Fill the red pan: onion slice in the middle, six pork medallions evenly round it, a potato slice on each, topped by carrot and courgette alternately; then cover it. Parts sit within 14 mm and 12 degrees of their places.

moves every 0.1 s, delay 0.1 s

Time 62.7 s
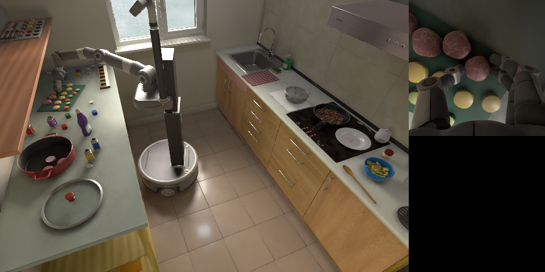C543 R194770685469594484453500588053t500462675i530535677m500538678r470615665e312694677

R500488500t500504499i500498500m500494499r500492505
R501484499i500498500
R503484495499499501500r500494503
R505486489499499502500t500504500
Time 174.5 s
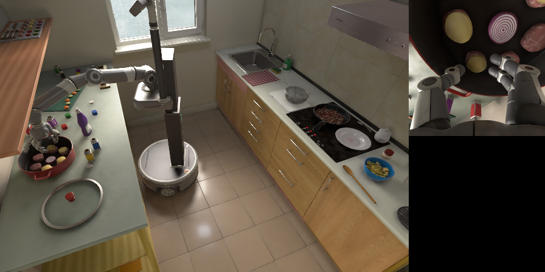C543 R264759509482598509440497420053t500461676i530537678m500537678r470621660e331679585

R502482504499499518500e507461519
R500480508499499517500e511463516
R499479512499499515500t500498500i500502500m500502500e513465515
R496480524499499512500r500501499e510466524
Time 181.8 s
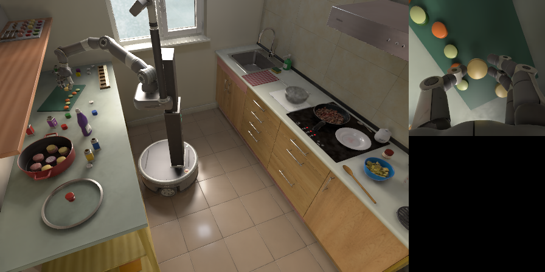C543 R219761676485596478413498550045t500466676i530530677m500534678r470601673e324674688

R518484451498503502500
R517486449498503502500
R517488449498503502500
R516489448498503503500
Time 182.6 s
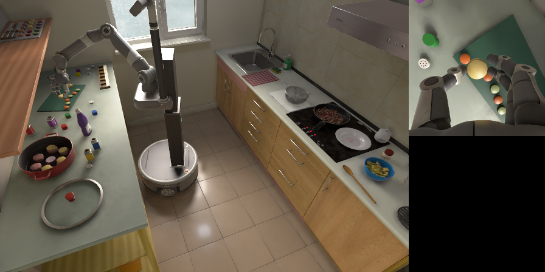C543 R233750631476594475418494557045t500466676i530529677m500534678r470600674e337649677

R515493448498503502500e506485478
R515493447498502503500e505486475
R514494447499502503500e505488474
R514494447499503503500e504489472
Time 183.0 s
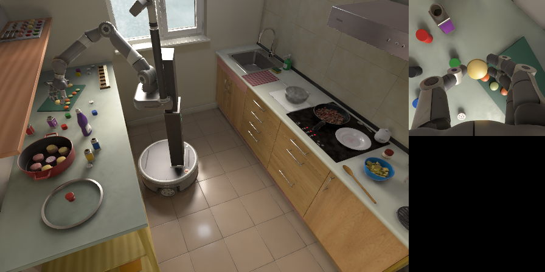C543 R239747607471592474421492561045t500466676i530529677m500534678r470600674e339643667

R513495447498503502500
R513495447498503502500
R512496447498502503500
R512497447498502503500
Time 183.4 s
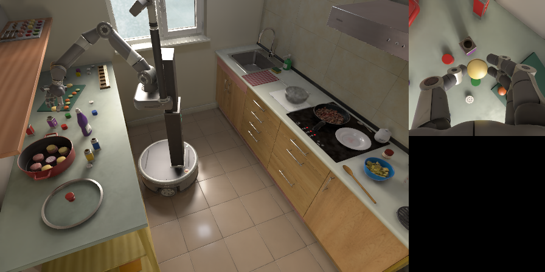C543 R245745584466590474424491565045t500466676i530529677m500534678r470600674e341639654

R511498447499503503500
R510498446499503503500e500500465
R509499445498503503500e499503467
R509500446498503503500e499505465
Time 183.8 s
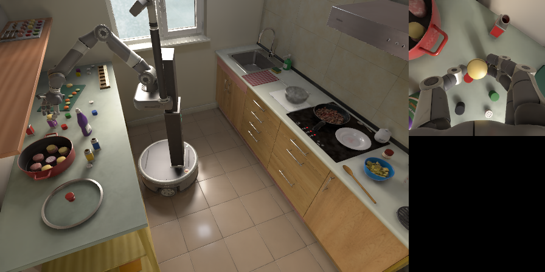C543 R250744559461588473428489568045t500466676i530529677m500534678r470600674e341638639

R508501446498502503500
R508501446498502503500
R507502446498503503500
R507502445498503503500
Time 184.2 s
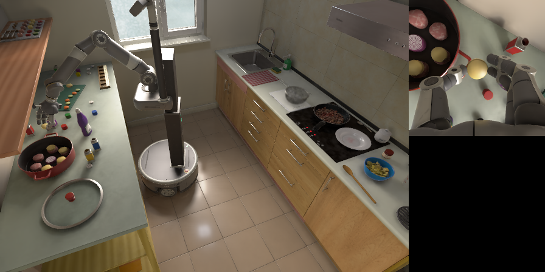C543 R253745535457586473431488571045t500466676i530529677m500534678r470600674e340641623

R507503445498502503500
R506503446499502503500e500518463
R506503446499501503500e500521463
R506502446499500503500e502523462
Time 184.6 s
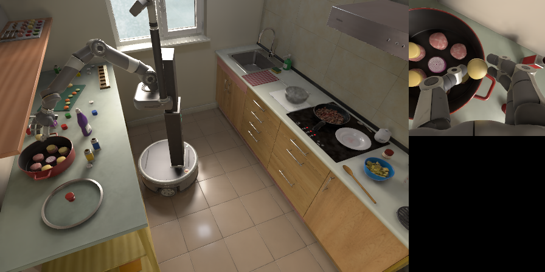C543 R256746508453584473434487574045t500466676i530529677m500534678r470600674e340650602

R506502446500500503500e502528462
R506502445e501534461
R504502449500500500500e500538463
R502501461501500498500e499537468
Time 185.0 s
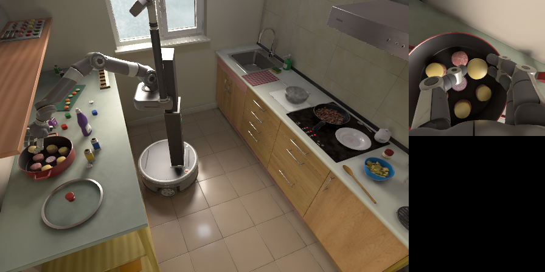C543 R258747487451583473434485574045t500466676i530529677m500534678r470600674e341661589

R501500470502500496500
R500500479501500496500
R500503489501500496500
R499502497501499497500
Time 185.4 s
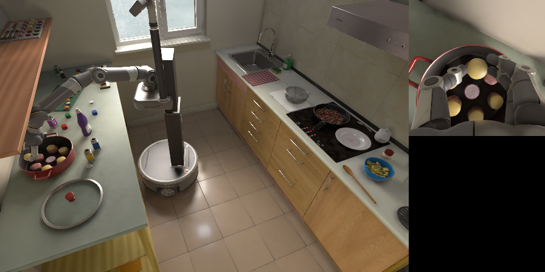C543 R258748475456587476434487574045t500466676i530529677m500534678r470600674e341678576

hold
hold
hold
R500505501500500499500
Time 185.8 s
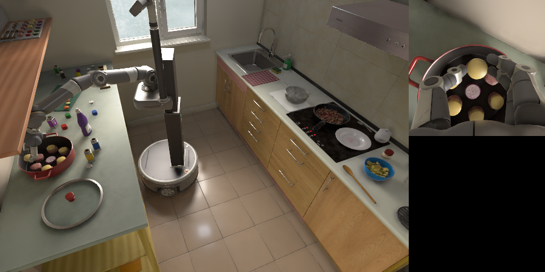C543 R258749474458588476433488573045t500466676i530529677m500534678r470600674e340682574

R499511501500500497500
R499519501499500495500
R499524500499499494500
R499524500499499495500
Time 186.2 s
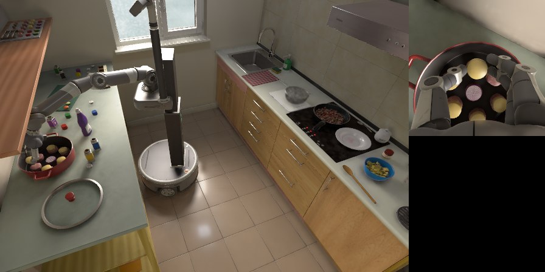C543 R258756475465590475432493573045t500466676i530529677m500534678r470600674e338689573

R500521500
R500514500500500500500
R501509501
hold
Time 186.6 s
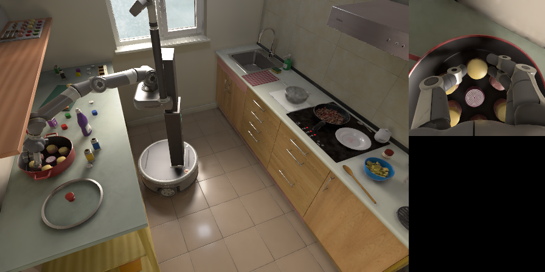C543 R258763475466591475431494573045t500466676i530529677m500534678r470600674e337692573

R500501500
hold
hold
Rt500503500m500495499
Rt500501500m500498500
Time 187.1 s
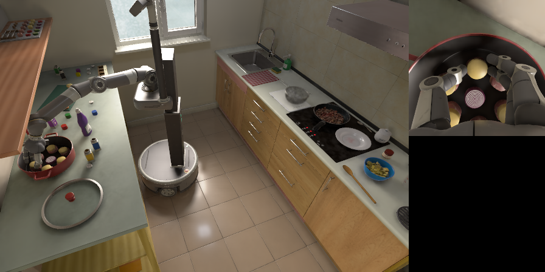C543 R258764474466591475431494573045t500466676i530529677m500534678r470600674e337692573

Rt500499500i500501500m500501500
Rt500498500i500503500m500502500
Rt500496500i500504500m500504500
Ri500504500
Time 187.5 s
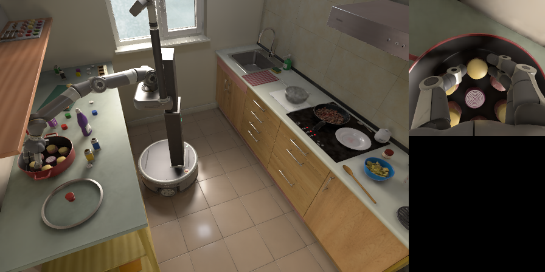C543 R258764474466591475431494573048t500465676i530530677m500535678r470600674e337692573

Rt500497500i500505501m500501500r500510494
Rt500498500i500504501r500516490
R500498500i500503501r500516490
R500492500500500502500i500502500r500513491
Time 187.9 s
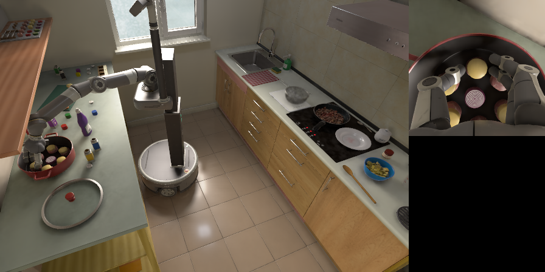C543 R258764474466591475431494573053t500462676i530535678m500538678r470608669e337692573

R500485501500501504500t500499500r500510492
R501483506500501506500
R500484513501501508500r500504496
R498485525501501509500r500502498
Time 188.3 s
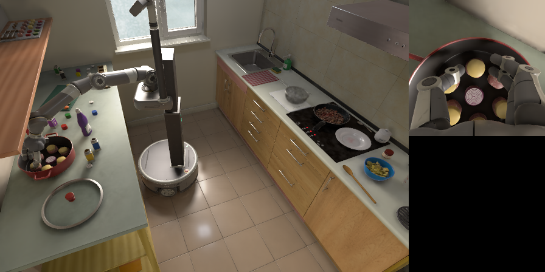C543 R258759475461589475433491573054t500461676i530537678m500537678r470622659e338685575

R498486535501501508500e503452527
R497486543501501505500
R496488548501501503500
R495490551
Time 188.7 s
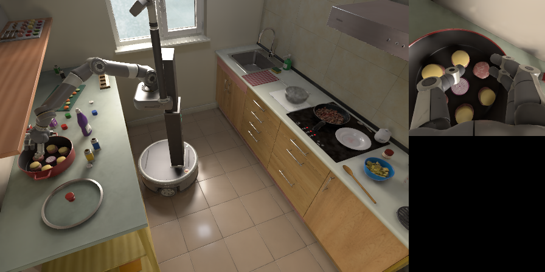C543 R257752489450584477435482574054t500461676i530537678m500537678r470624657e340664586

R494492553
R493493553502501499500t500498500i500502500m500502500
R493495552502501498500
R494495552
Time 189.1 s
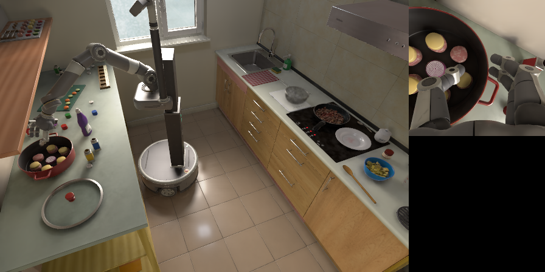C543 R254748515449583479436480575055t500460676i530538678m500538678r470624657e343647604

R493495553501501497500e499483535
R492495553501502496500
R491496553500502496500
R492496552500502496500
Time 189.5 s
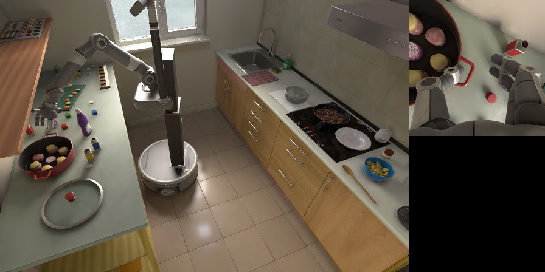C543 R251746536452585480437482575057t500459676i530539678m500539678r470624657e343641615

R492496553500502496500
R491497552500502496500
R490498552500502496500
R490499552500502495500e497497533
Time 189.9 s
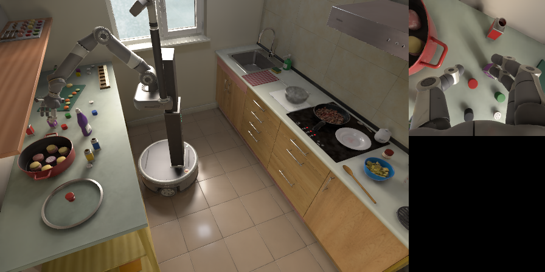C543 R247745562456588481438486577057t500459676i530539678m500539678r470624657e344636632

R491500553501502495500e497499532
R489500553501502496500e498500530
R489501551500502497500
R488501552500502496500
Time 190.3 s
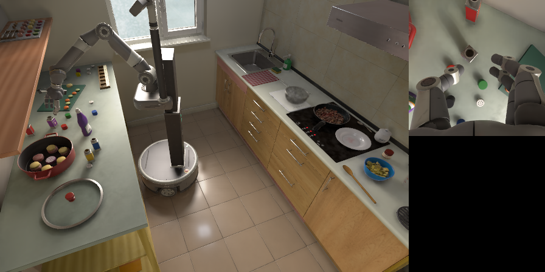C543 R243745585461590483440489579057t500459676i530539678m500539678r470624657e344635646

R488502553500502496500
R487503551500502496500
R487504551500503496500
R486504551500503497500
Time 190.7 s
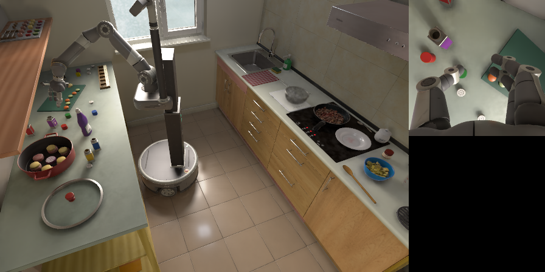C543 R239746606465592484441492581057t500459676i530539678m500539678r470624657e343637654

R486505552501502497500e493511525
R486505551501502496500
R485506551500502496500
R485506551500502497500
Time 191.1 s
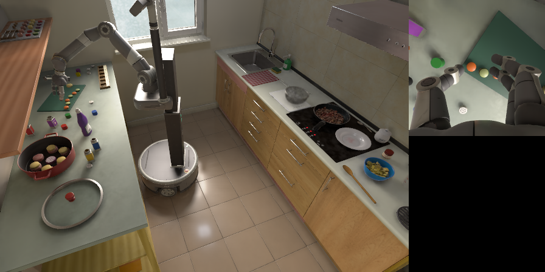C543 R233748629470594485444495583057t500459676i530539678m500539678r470624657e340642665

R485506551501503497500
R485506551501503497500
R485507550501502497500
R485507551500502497500e488523519
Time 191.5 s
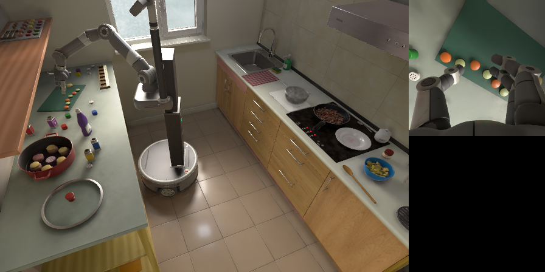C543 R226750651474596486447498585057t500459676i530539678m500539678r470624657e335649673

R484507551500502497500e487526519
R484507551501503498500e486526515
R484508549501503498500e485527511
R483509549501502498500e482533509
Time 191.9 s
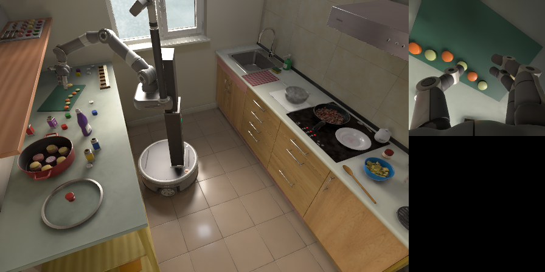C543 R219753674478597487450500586057t500459676i530539678m500539678r470624657e330660681

R482509549502501498500e480538507
R483510546502501498500
R486509539
R489509530501500499500
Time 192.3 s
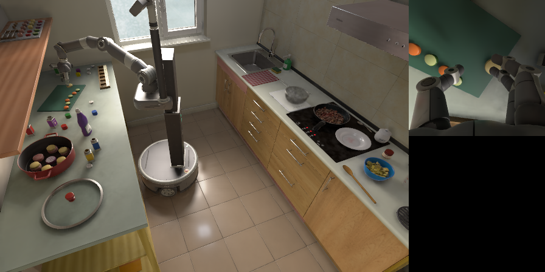C543 R211758698482598489452501588057t500459676i530539678m500539678r470624657e319681684

R492508519
R495510510
R498512504
R500512501
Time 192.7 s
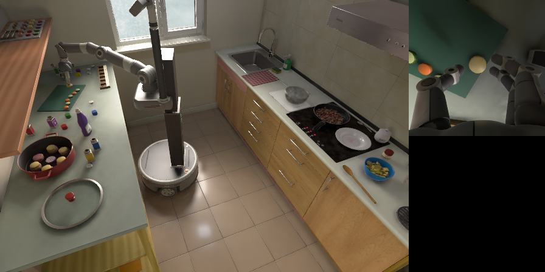C543 R209762705483598489451501587057t500459676i530539678m500539678r470624657e315691683

R500507500
hold
hold
hold
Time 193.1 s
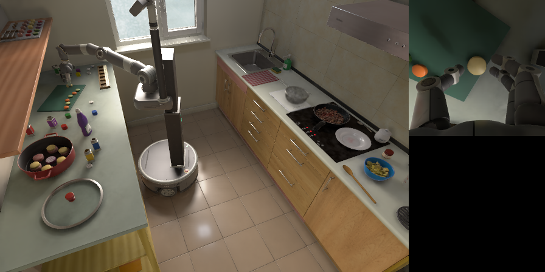C543 R209765705483598490451501587057t500459676i530539678m500539678r470624657e315692683

R499506500501503500500
R499511500501505500500
R500511499
R500509500
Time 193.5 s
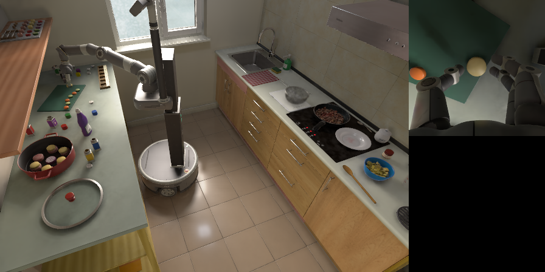C543 R208768705482598491455500589057t500459676i530539678m500539678r470624657e315692683

R500505500
hold
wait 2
Rt500508500i500492500m500491500
Rt500501500i500499500m500499500
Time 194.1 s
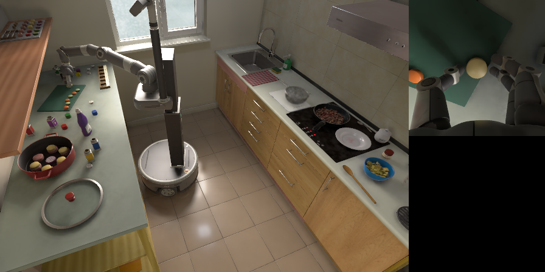C543 R208770705482598491455500590057t500459676i530539678m500539678r470624657e315692684

Rt500505499i500497499m500497499r500496504
R499501501t500506499i500497499m500497499r500493506
Rr500493506
Ri500497500r500492506
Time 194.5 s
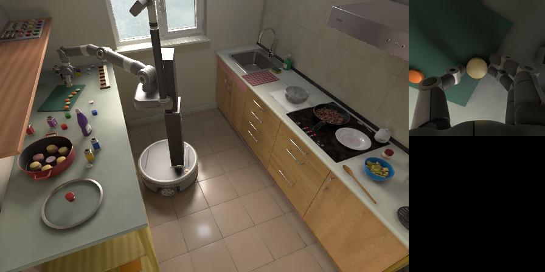C543 R208770705482598491455500590048t500463675i530534677m500535678r470621660e315692684

Ri500498500m500497500r500492506
Rt500503500i500498500m500496500r500492506
Rr500492505
Rt500504499r500493504
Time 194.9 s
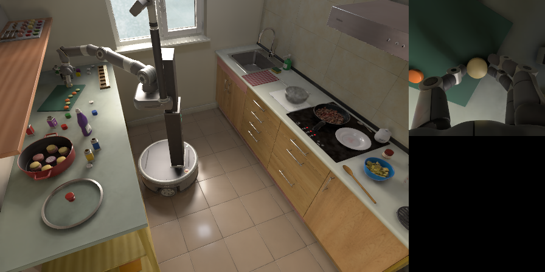C543 R208770705482598491455500589045t500465675i530531677m500534678r470612667e315693683

R500500500i500499500m500496499r500495503
R500498500i500499500r500494503
R500495500t500504500
R500493499m500495499r500496502
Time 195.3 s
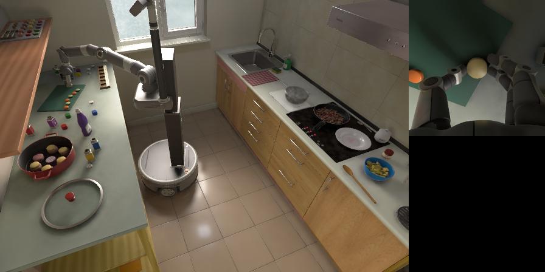C543 R208770705482598491455500590045t500466675i530530677m500533678r470604672e315692684

R501492493500500501500
R503491483499500502500i500499500
R506489472499500504500
R508487463499500506500
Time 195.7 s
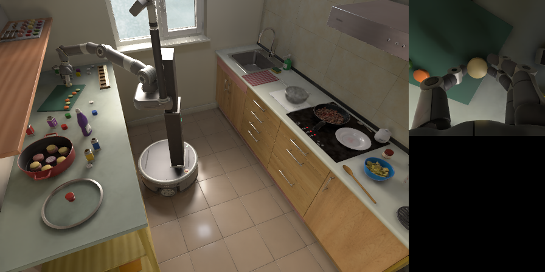C543 R209767702481598491455500589044t500466676i530530677m500534678r470600674e317686684

R509485458499500507500e523456502
R510484454499500507500e523460499
R511484450498500508500
R511484448498500508500
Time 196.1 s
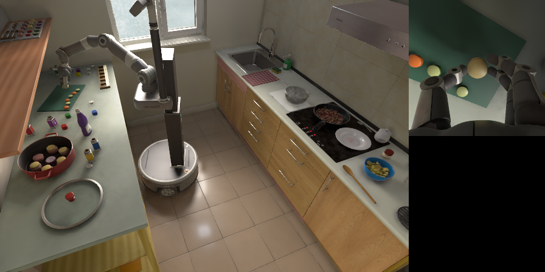C543 R212760684471595490456496590044t500466676i530529677m500534678r470600674e327666684

R511484449498500508500
R511485449498500508500
R511485449499498508500
R511484448501494508500
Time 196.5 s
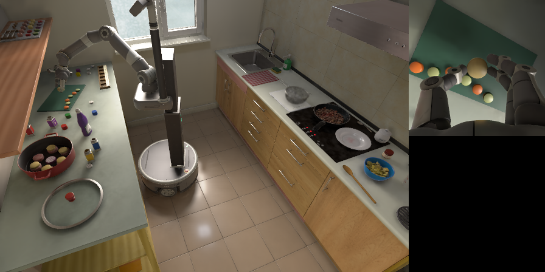C543 R217752658457590488457492590044t500466676i530529677m500534678r470600674e337648675

R512485448503491508500e514480482
R513486449503490507500
R514486450503489507500
R516487449503489506500
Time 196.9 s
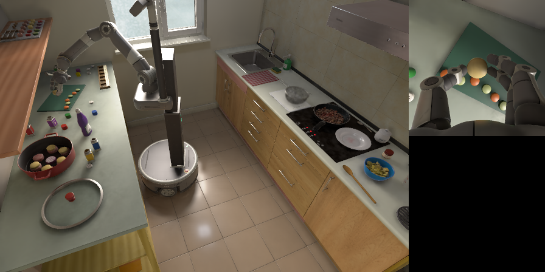C543 R222747638450585486448483584044t500466676i530529677m500534678r470600674e341642669

R518489449503490505500
R518489450503489504500
R520490451503489504500
R522492452502489502500
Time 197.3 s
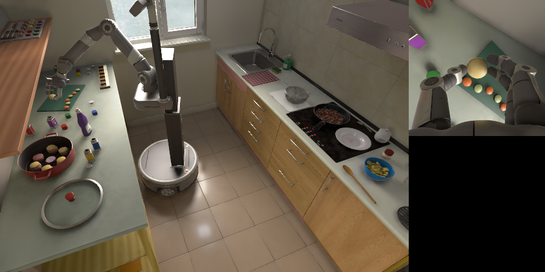C543 R230741612445581481436474572044t500466676i530529677m500534678r470600674e348634656

R525494452502489500500
R526495454501488499500e505496495
R529497455500487498500e502498501
R530499457499487496500e498501504
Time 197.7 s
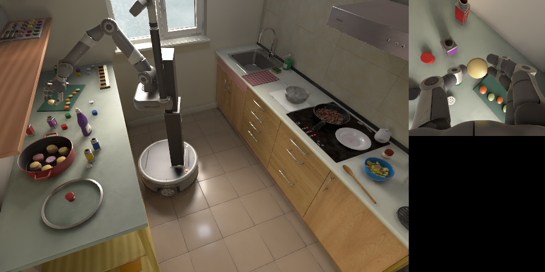C543 R240738593448581474426471560044t500466676i530529677m500534678r470600674e350632652

R530501456499487494500e493505505
R527503455498487494500e487509505
R524504454497486494500e482513504
R520505452496486494500e476517502
